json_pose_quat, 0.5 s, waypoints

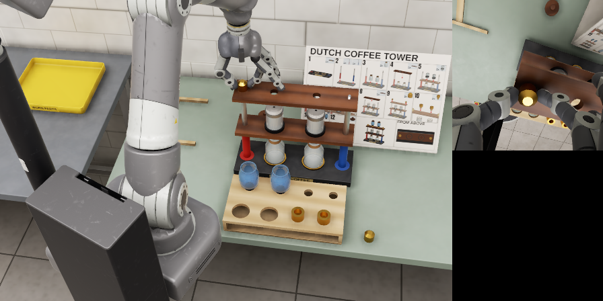R 584 133 325, 0 0 -100, 61 -80 0, 23, tips 0 -24 176, 30 97 175, 0 22 178, -30 102 173. Base. Camera -469 -607 1451, 53 42 -74, 55 -83 -7
{"arm": {"position": [0.584, 0.133, 0.325], "rotation": [0.001, -0.948, -0.319, 0.000], "gripper": 0.023, "thumb": [0.000, -0.024, 0.176], "index": [0.030, 0.097, 0.175], "middle": [0.000, 0.022, 0.178], "ring": [-0.030, 0.102, 0.173]}, "base": [0.000, 0.000, 0.000]}

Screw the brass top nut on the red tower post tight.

{"arm": {"position": [0.584, 0.133, 0.326], "rotation": [0.000, -0.978, 0.210, -0.001], "gripper": 0.008, "thumb": [0.000, -0.014, 0.173], "index": [0.030, 0.094, 0.176], "middle": [0.000, 0.007, 0.173], "ring": [-0.030, 0.098, 0.174]}}
